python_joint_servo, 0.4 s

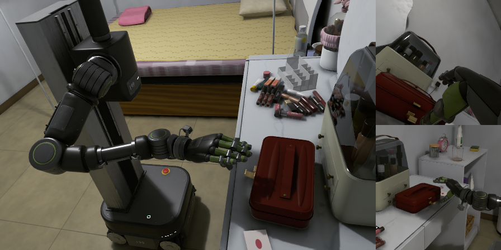R joints 143 123 20 128 -41 36 -76, 515 -313 93, 84 -12 -53, 50 -24 83, 83, tips 16 -2 113, 25 100 110, 7 102 114, -11 102 110, -29 98 91. Torso joints 622. Camera 571 -795 586, -26 75 -61, 96 22 -14
arm.servo_j([2.490, 2.145, 0.354, 2.233, -0.713, 0.621, -1.318])
arm.gripper.move(0.083)
arm.move_thumb(0.016, -0.002, 0.113)
arm.move_index(0.025, 0.100, 0.110)
arm.move_middle(0.007, 0.102, 0.114)
arm.move_ring(-0.011, 0.102, 0.110)
arm.move_little(-0.029, 0.098, 0.091)
torso.move(0.622)

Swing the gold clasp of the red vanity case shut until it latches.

arm.servo_j([2.618, 2.136, 0.198, 2.140, -0.805, 0.627, -1.249])
